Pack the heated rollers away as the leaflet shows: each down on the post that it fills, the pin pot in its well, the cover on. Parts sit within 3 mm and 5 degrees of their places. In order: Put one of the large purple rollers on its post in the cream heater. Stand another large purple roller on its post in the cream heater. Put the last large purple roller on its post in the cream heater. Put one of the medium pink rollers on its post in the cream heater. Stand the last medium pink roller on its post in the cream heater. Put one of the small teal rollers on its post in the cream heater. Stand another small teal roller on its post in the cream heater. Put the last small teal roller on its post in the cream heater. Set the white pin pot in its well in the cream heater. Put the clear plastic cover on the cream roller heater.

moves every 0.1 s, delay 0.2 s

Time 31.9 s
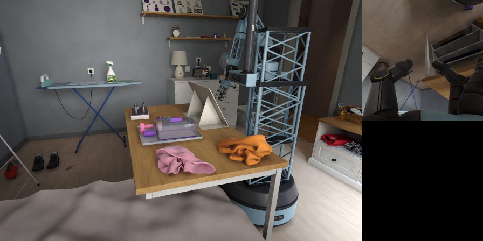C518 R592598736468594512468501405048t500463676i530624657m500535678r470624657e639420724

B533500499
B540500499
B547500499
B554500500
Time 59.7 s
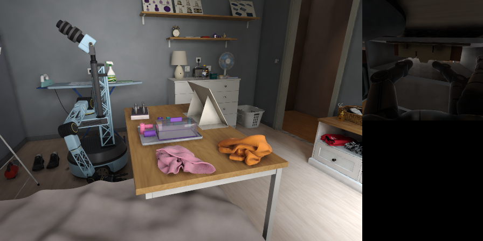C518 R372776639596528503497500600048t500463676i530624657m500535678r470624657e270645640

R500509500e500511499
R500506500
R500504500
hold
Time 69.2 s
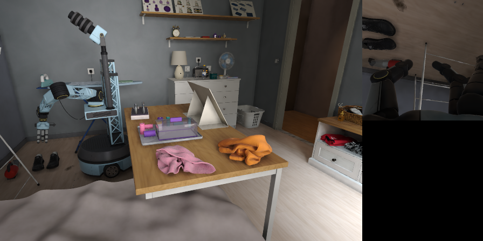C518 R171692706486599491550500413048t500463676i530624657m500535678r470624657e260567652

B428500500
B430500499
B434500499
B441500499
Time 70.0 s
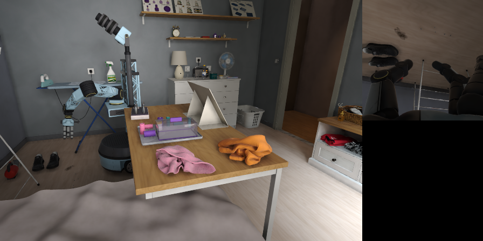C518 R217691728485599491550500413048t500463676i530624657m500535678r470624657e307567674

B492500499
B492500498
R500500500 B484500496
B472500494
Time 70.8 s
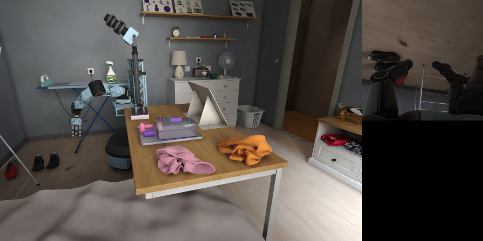C518 R232692738485599492548500412048t500463676i530624657m500535678r470624657e322567682

B432501485
B428501483
B426501483
B425501482
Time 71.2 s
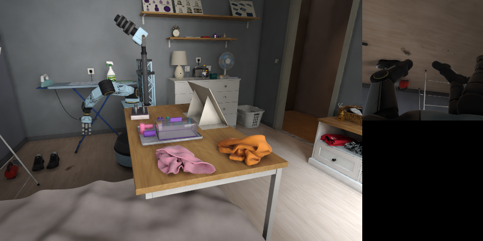C518 R250692751485599492545500411048t500463676i530624657m500535678r470624657e338567693

B426501482
B429501483
B434501484
B440501486
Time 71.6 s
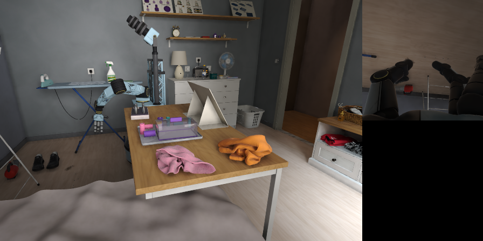C518 R277692769484599493540500408048t500463676i530624657m500535678r470624657e360567705

B448501488
B457501490
B466500492
B476500496
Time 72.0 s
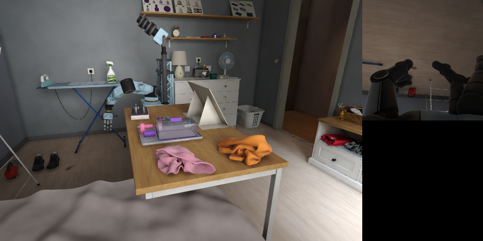C518 R297691781484599494536500407048t500463676i530624657m500535678r470624657e378567714

B487500498
B495500498
B495500499
B489500500
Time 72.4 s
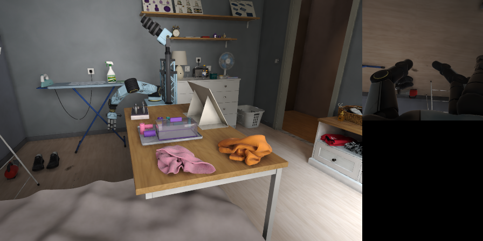C518 R305691785484599494535500406048t500463676i530624657m500535678r470624657e387567718

B483500500
B477500500
B471500500
B465500501
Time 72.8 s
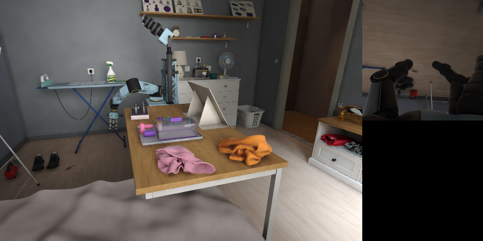C518 R309692787484599494535500406048t500463676i530624657m500535678r470624657e390567719

B460500501
B455500501
B449500500
B444500500
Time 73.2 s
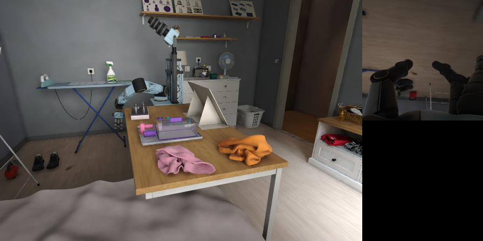C518 R323692790484599494535500406048t500463676i530624657m500535678r470624657e403567722

B440500500
B437500501
B433500501
B429500501
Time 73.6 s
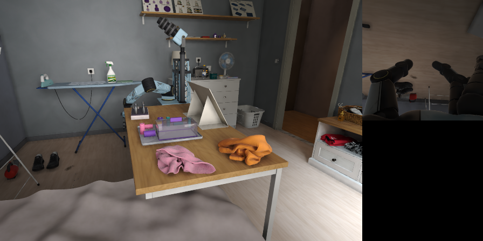C518 R342692795484599494535500406048t500463676i530624657m500535678r470624657e424567728

B426500501
B424500501
B423500500
B421500500
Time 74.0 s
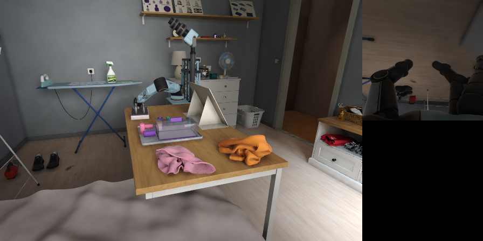C518 R372692804484599494535500406048t500463676i530624657m500535678r470624657e451567736

B420500501
B419500501
B419500501
B419500500
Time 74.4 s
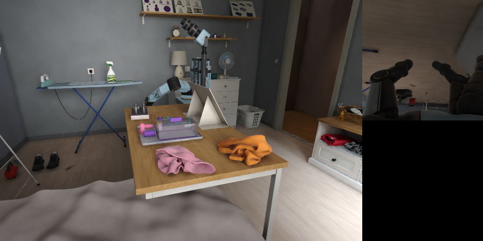C518 R403692812484599494535500407048t500463676i530624657m500535678r470624657e481567744

B420500501
B421500501
B423500501
B425500500
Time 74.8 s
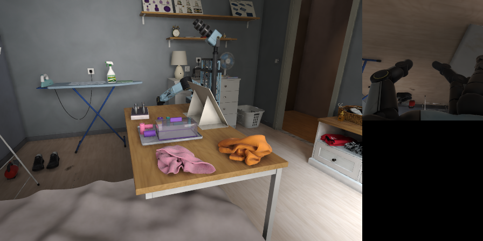C518 R434692820484599494536500407048t500463676i530624657m500535678r470624657e513567753

B428500500
B431500501
B434500501
B438500501
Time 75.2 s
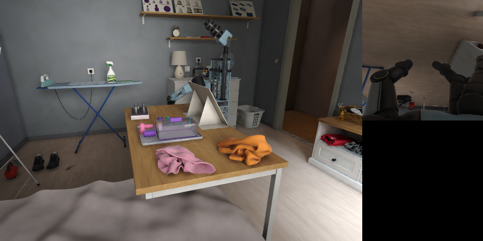C518 R463692828484599494536500407048t500463676i530624657m500535678r470624657e542567761

B442500500
B446500500
B451500500
B456500501
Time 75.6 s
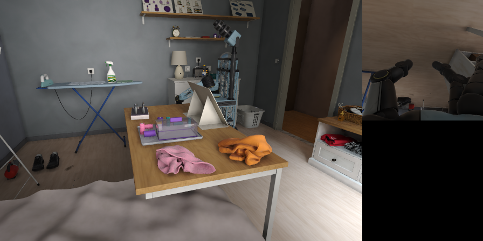C518 R486692835484599494536500407048t500463676i530624657m500535678r470624657e566567768

B462500500
B467500500
B473500500
B479500501
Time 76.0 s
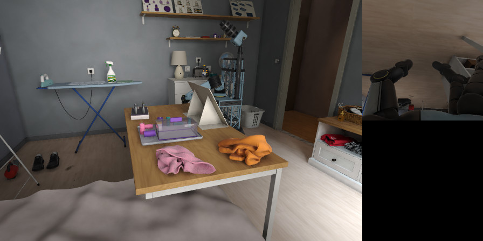C518 R503691840484599494536500407048t500463676i530624657m500535678r470624657e584567773

B485500500
B490500500
hold
B499500503
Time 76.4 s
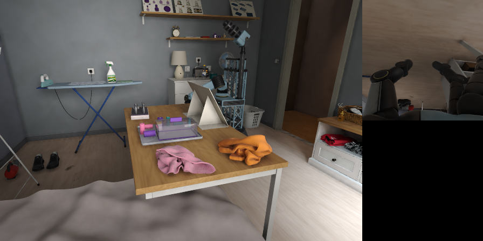C518 R510692841484599494536500407048t500463676i530624657m500535678r470624657e593567775

B501500509
B501500516
B500500522
B500500527
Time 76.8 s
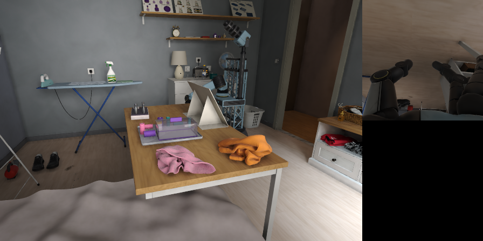C518 R511692841484599494537500407048t500463676i530624657m500535678r470624657e595567775

R501500499 B500500533
B501500539
B500500545
B500500550
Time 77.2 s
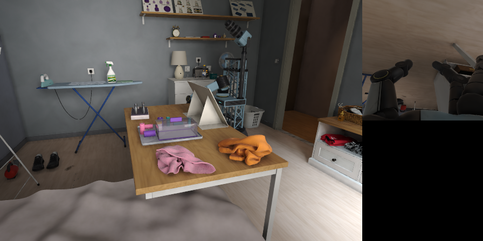C518 R516692831485599492544500410048t500463676i530624657m500535678r470624657e604567772

B500500555
B500500560
B500500564
B500500568
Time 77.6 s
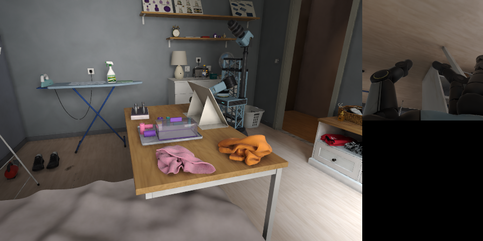C518 R526692814486599490555500417048t500463676i530624657m500535678r470624657e621567768

R500500499 B500500572
B500500576
B500500579
B500500581
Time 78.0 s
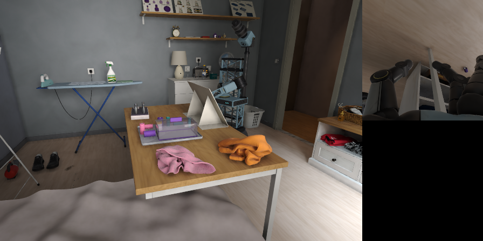C518 R545692791488599488572500430048t500463676i530624657m500535678r470624657e645567766

B500500584
B500500586
B500500587
B500500587
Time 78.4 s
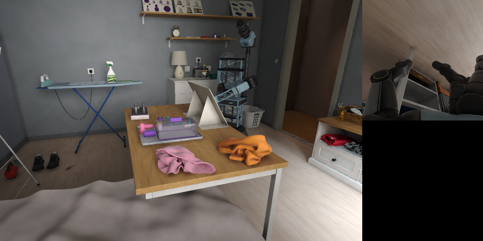C518 R572692772491599485586500448048t500463676i530624657m500535678r470624657e674567770

B500500588
B500500589
B500500589
B500500587
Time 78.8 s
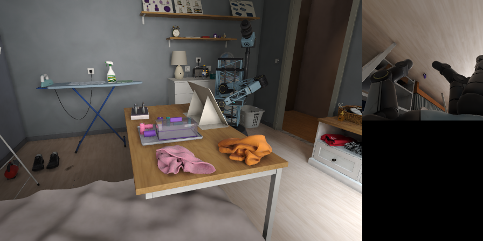C518 R604692758495599484596500470048t500463676i530624657m500535678r470624657e703567781

B500500586
B500500585
B500500583
B500500580
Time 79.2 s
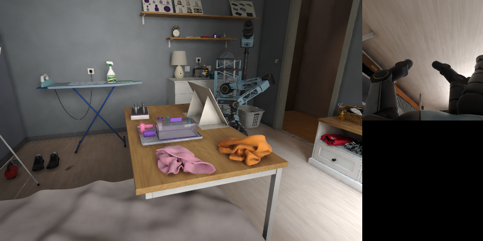C518 R638692753499599483600500494048t500463676i530624657m500535678r470624657e729567799

B500500577
B500500574
B500500570
B500500566
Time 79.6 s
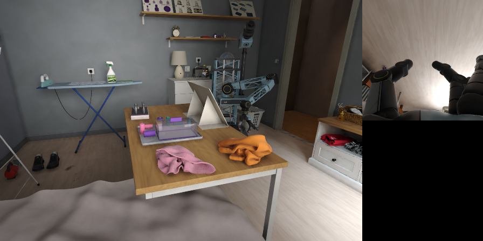C518 R669692756503599483599500516048t500463676i530624657m500535678r470624657e749567821

B500500562
B500500558
B500500553
R499500500 B500500547
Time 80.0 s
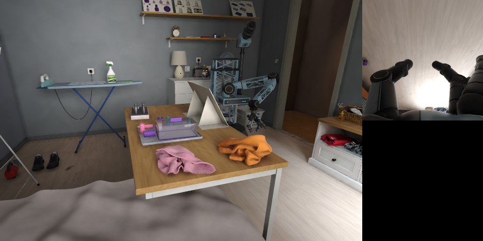C518 R694692763506599484594500534048t500463676i530624657m500535678r470624657e761567842

B500500542
B500500537
B500500531
B500500524
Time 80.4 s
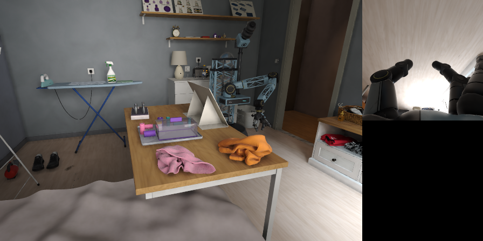C518 R709692769508599485589500545048t500463676i530624657m500535678r470624657e767567859

R499499500 B500500518
B500500513
R499500499
B503500499
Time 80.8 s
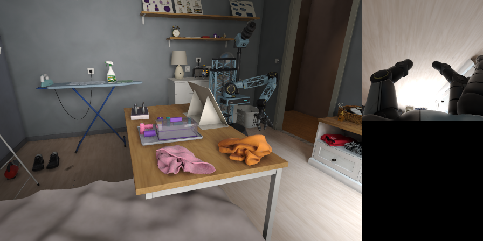C518 R718691775509599485586500552048t500463676i530624657m500535678r470624657e769567868

B510500491
B520500482
B530500473
R499500499 B539499464
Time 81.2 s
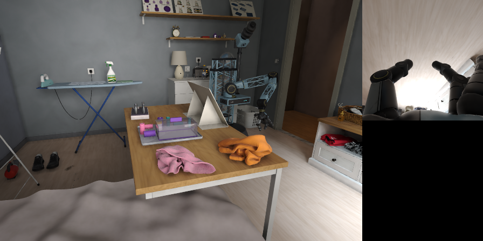C518 R719692772509599485586500551048t500463676i530624657m500535678r470624657e770567867

B548498457
B556498450
B562497447
R499500500 B567497441
